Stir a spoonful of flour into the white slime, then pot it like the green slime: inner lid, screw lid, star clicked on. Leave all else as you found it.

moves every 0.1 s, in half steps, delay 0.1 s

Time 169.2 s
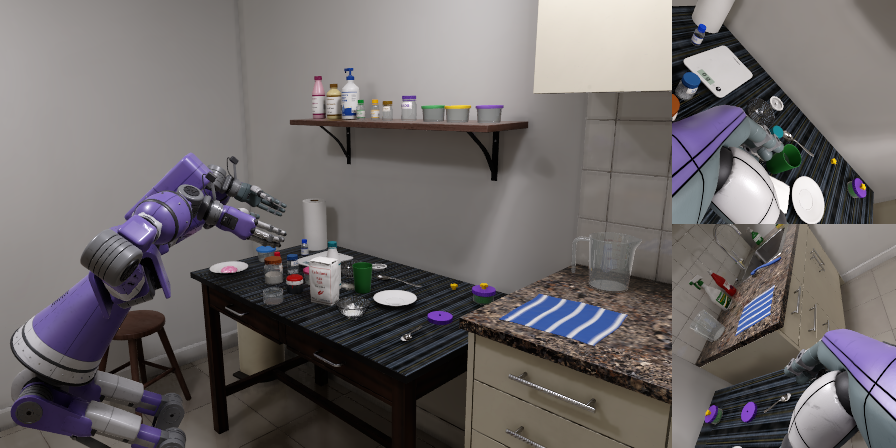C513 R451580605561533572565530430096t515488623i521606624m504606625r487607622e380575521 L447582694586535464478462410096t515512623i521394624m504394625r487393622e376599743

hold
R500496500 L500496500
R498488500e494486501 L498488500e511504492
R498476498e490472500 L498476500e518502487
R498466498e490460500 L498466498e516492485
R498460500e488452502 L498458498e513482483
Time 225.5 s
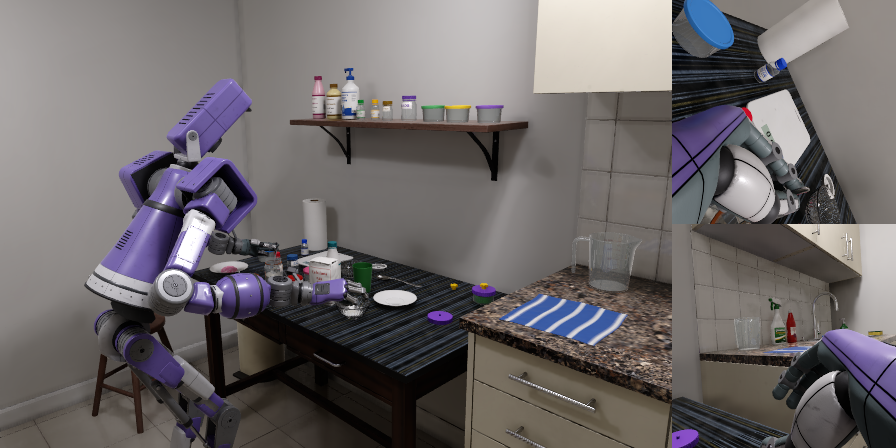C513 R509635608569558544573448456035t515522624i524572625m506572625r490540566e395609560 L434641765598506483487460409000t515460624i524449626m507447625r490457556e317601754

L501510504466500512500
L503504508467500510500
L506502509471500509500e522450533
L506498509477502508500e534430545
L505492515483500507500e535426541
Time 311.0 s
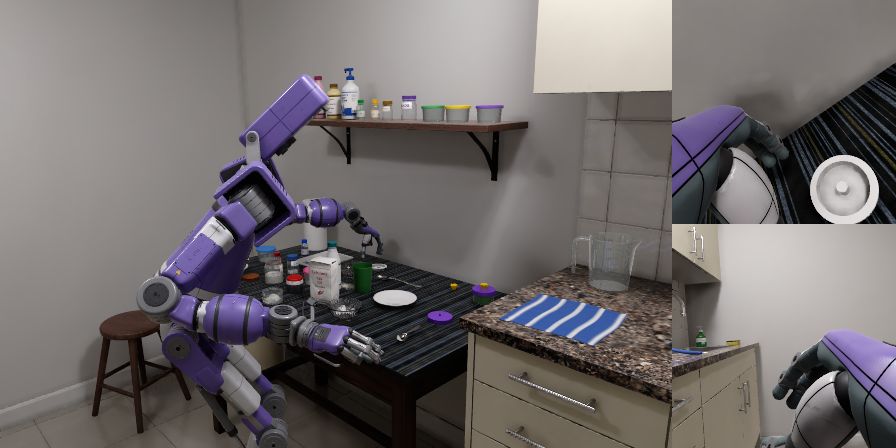C513 R515635522582558497534448422035t515522624i524572625m506572625r490540566e394609547 L531659797500600500426500433081t515501624i523406625m506405625r490460566e445602750

L500500500
hold
L510510488
L522520474
L531530466
L529534469
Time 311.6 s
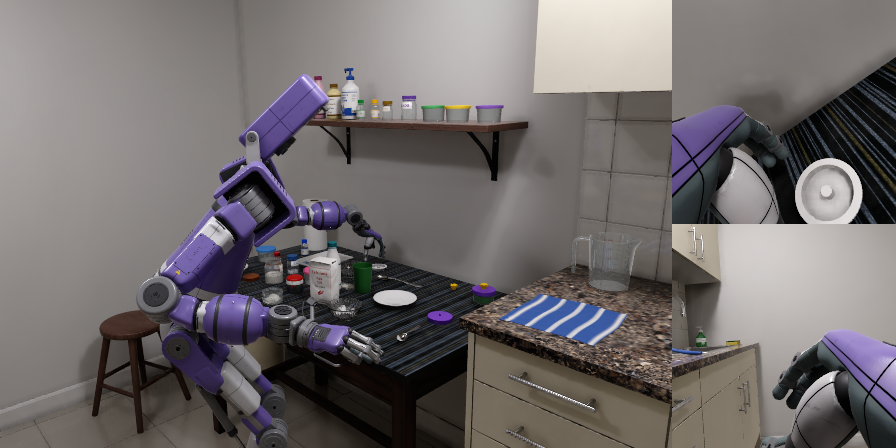C513 R515635522582558497534448422035t515522624i524572625m506572625r490540566e394609547 L534662794500600500426500433081t515501624i523406625m506405625r490460566e447603749

L521538478
L508534490
L502520498
hold
L500500500
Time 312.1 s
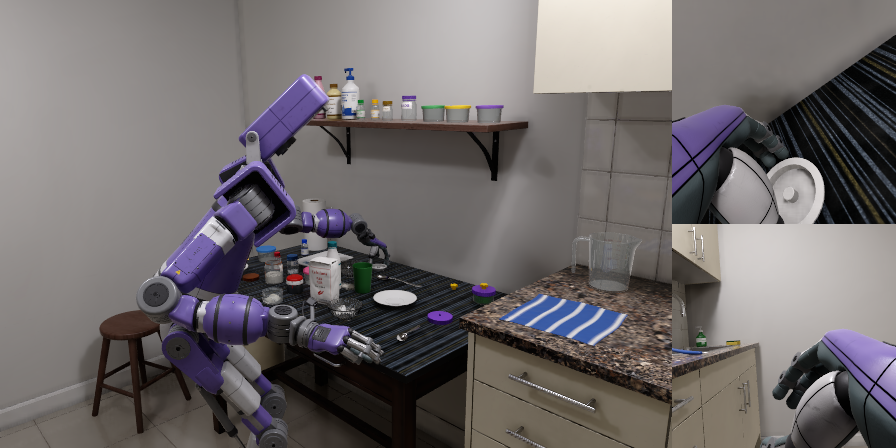C513 R515635522582558497534448422035t515522624i524572625m506572625r490540566e394609547 L538669790500600500426500433081t515501624i523406625m506405625r490460566e452607744

hold
Lt500498500i500501500m500502500
Lt500495500i500505500m500505500
Lt500495500m500505500
Lt500495500i500505500m500505500
Lt500495500i500505500m500505500
Lt500495500i500505500m500505500
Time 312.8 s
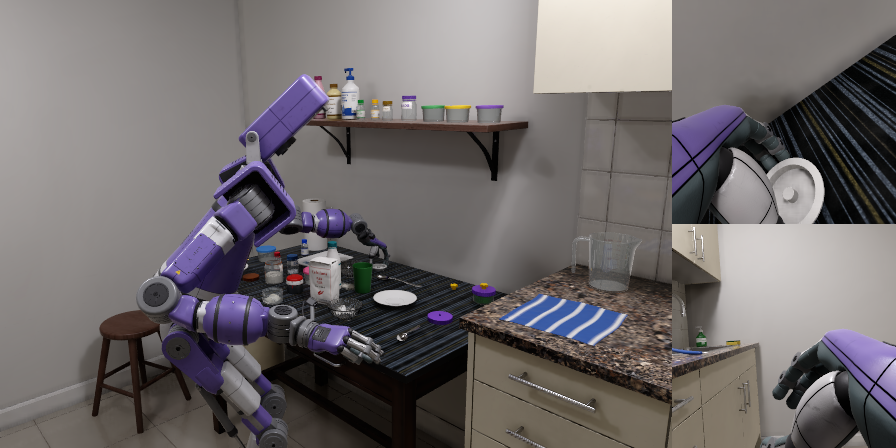C513 R515635522582558497534448422035t515522624i524572625m506572625r490540566e394609547 L538669790500600500426500433069t515495624i523411625m506411625r490460566e452608744

Lt500495500i500505500m500505500
Lt500501500i500499500m500505500
Lt500497500i500501500m500501500r500500499
Lt500494500i500503500m500501500r500500497
Lt500493500
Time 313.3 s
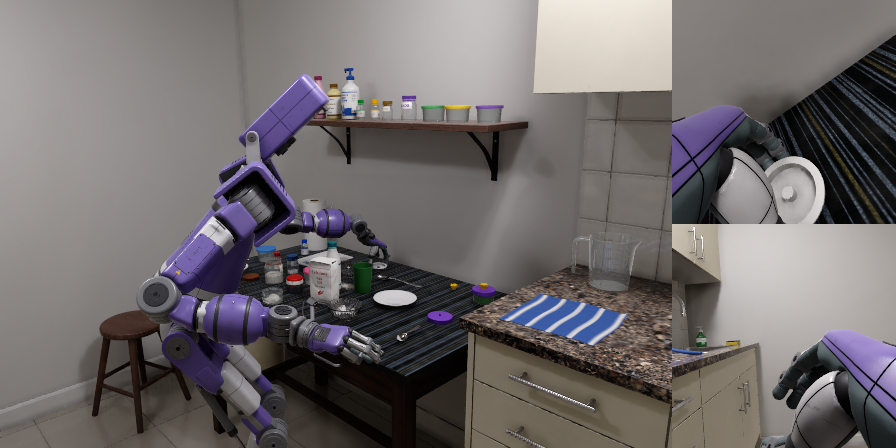C513 R515635522582558497534448422035t515522624i524572625m506572625r490540566e394609547 L538669790500600500426500433063t515493624i524414625m506416625r490460566e452608744

Lt500493500i500504500m500503500r500500497
Li500504500r500500497
Li500505500r500500497
hold
L500498500r500499498
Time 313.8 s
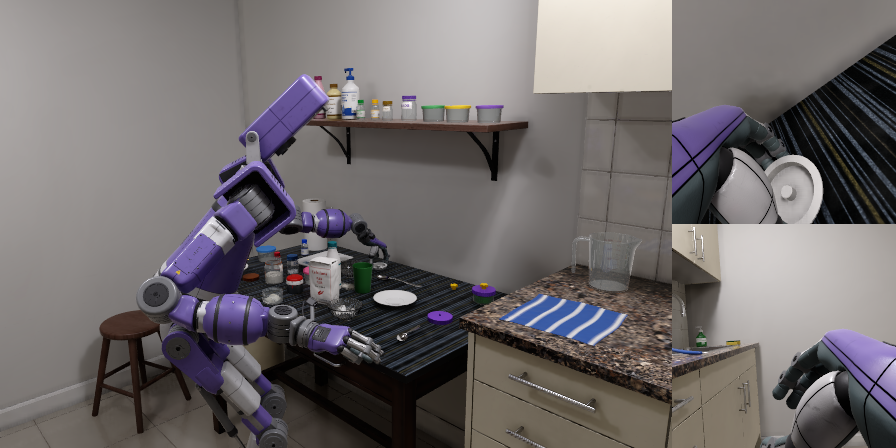C513 R515635522582558497534448422035t515522624i524572625m506572625r490540566e394609547 L538669790500600500426500433060t515492624i524415625m506417625r490460561e452607744

L500482500
L502458498500502500500
L504440479500508500500
L507428458500516500500
L510426439500522500500
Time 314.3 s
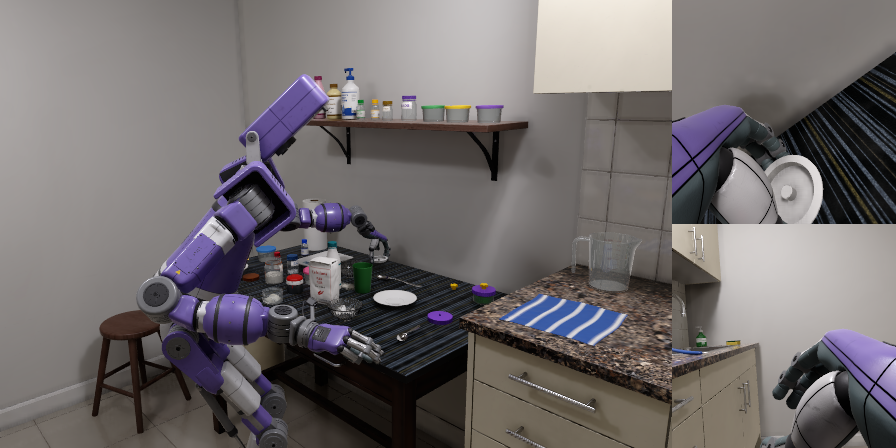C513 R515635522582558497534448422035t515522624i524572625m506572625r490540566e394609547 L538659787500600500423500436060t515492624i524415625m506417625r490459559e449605747

L514422429498526500500
L510430419498528502500
L509436411498528500500
L504450404498526500500
L498462397498524500500t502494500i499503500
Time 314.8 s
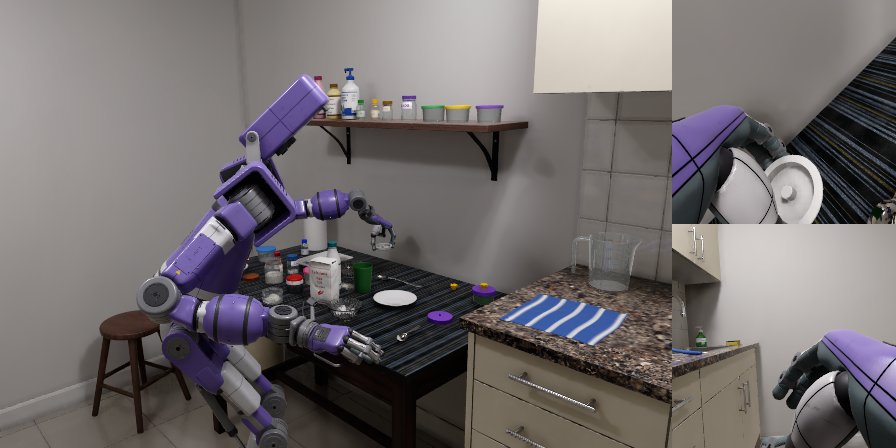C513 R515635522582558497534448422035t515522624i524572625m506572625r490540566e394609547 L541640766500600500410500457060t515492624i524415625m506417625r490459559e444600751

L494478394500520500500
L491490392500518500500
L489494392498516500500
L487496393498516500500
L485496391498516500500
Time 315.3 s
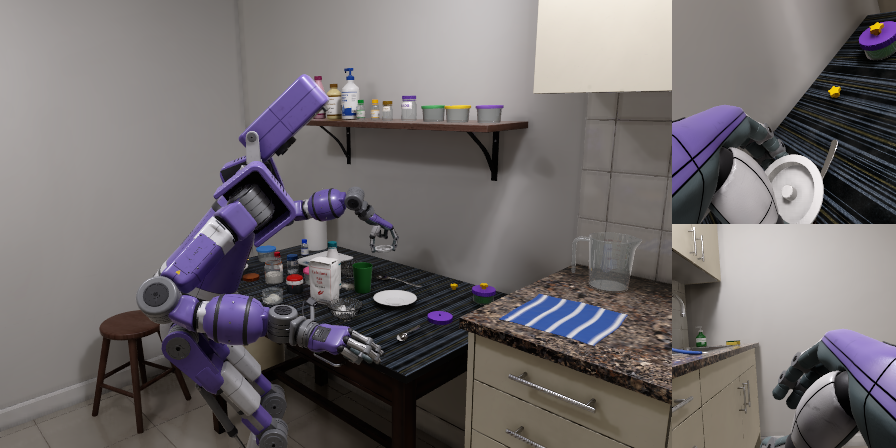C513 R515635522582558497534448422035t515522624i524572625m506572625r490540566e394609547 L539636737500600501404501473060t516492624i523415625m506417625r490459559e443602750

L483498391498516502500t499494500
L484498393498516502500e521520482
L481498392500516500500
L478500394500516500500
L475500393498516500500
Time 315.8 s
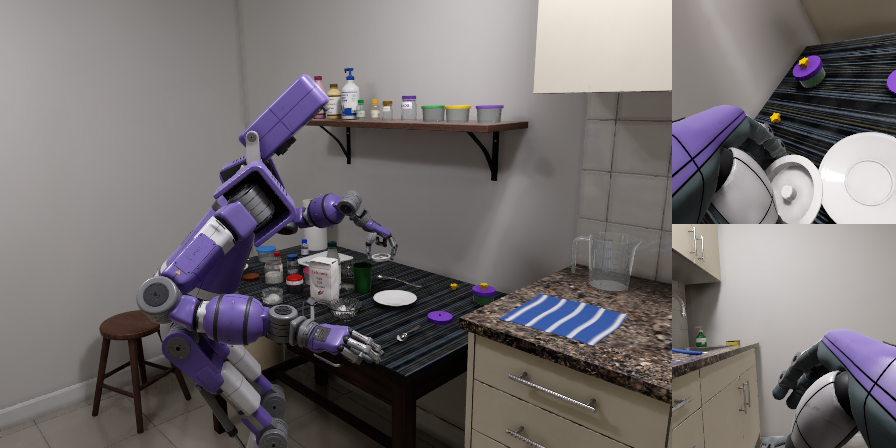C513 R515635522582558497534448422035t515522624i524572625m506572625r490540566e394609547 L534635707500600501401500488060t515492624i523415625m506417625r490459559e448608745

L473502393498516500500
L471504393500516500500
L472504397500514500500
L468504398500514502500
L466508398498516502500
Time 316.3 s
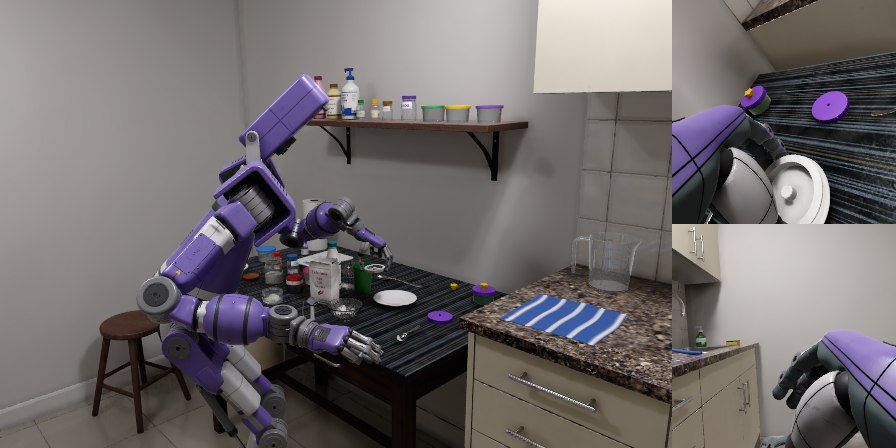C513 R515635522582558497534448422035t515522624i524572625m506572625r490540566e394609547 L526636678500600500400500502060t515492624i523415625m506417625r490459559e456618733

L466510398498516500500
L464514399500518500500e527526443
L462516399500520500500e523524443
L461522401498520500500e516524440
L459526402498520500500e510524439
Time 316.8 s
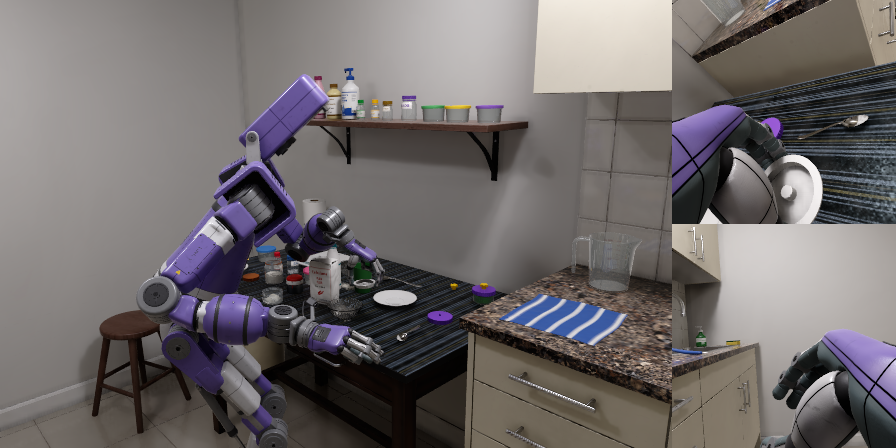C513 R515635522582558497534448422035t515522624i524572625m506572625r490540566e394609547 L516639650500600500402500519060t515492624i523415625m506417625r490459559e464625718

L457528402500522500500e504522440
L457530406500524500500e500518443
L502498502500500500500
hold
R500498500
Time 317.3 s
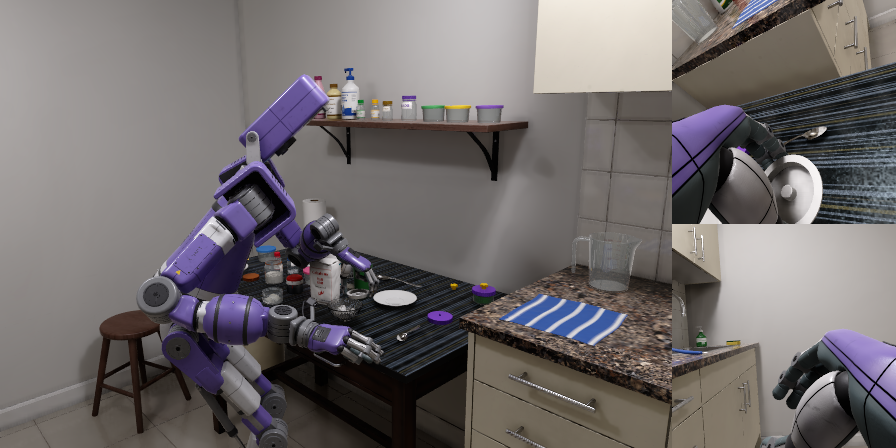C513 R515635522582558497534448422035t515522624i524572625m506572625r490540566e394609547 L511642640500600500403500526060t515492624i523415625m506417625r490459559e465629710

hold
hold
R500498500e500508512 L502498502
R502486500e501530551 L502486502500500498500e479502483
R502468500500500498500e507536578 L502468502e460496466
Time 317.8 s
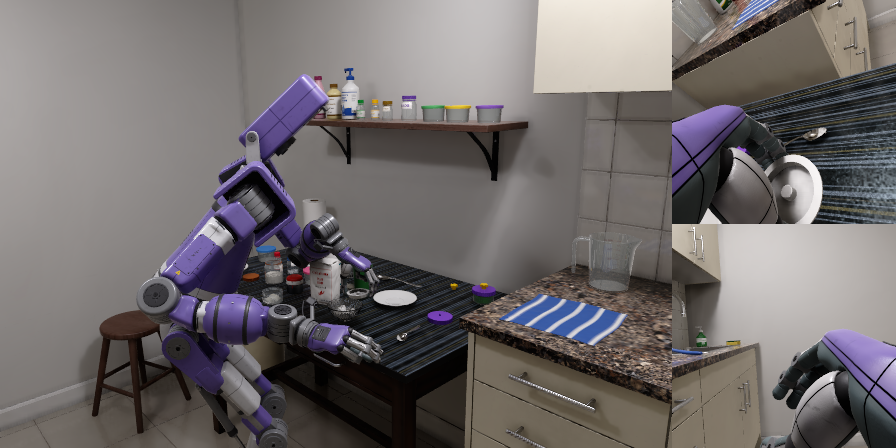C513 R515634522582558497534448422035t515522624i524572625m506572625r490540566e393610548 L512641640500600500403500526060t515492624i523415625m506417625r490459559e465629709

R502454500e511522575 L500454500500500498500e456484459
R500452500e514504558 L500452500e461476460
R500460500e514496548 L500460500e459474464
R498474500e514494544 L498476500500500502500e456476467
R498496500498500502500e512502534 L496498501e463494472
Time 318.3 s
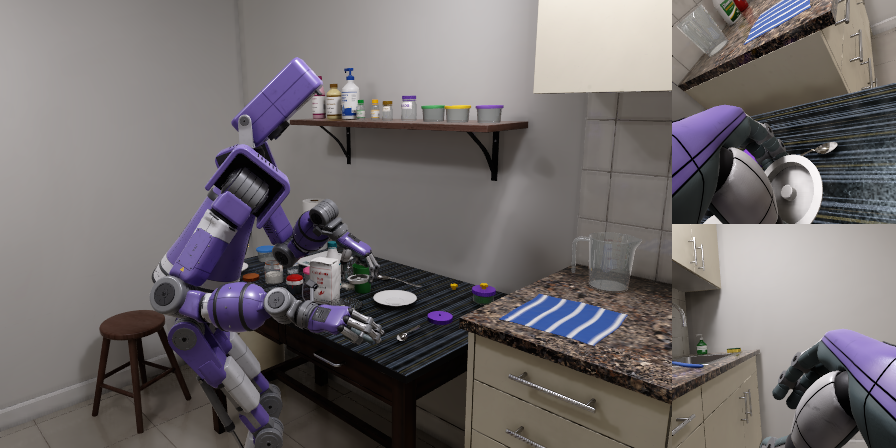C513 R515623522582557497534447422035t515522624i524572625m506572625r490540566e396614565 L512629640502600500404502526060t515492624i523415625m506417625r490459559e455624700

R498506500e505506517 Le481506483
Re501504504
hold
hold
B499500502
